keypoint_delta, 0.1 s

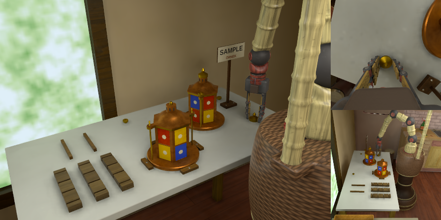R 371 641 1230, 0 100 0, -87 0 50, 40. Base. Camera 1444, -2 43 90, 100 5 0

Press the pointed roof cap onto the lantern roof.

R500499500492500505508501495 B500500500
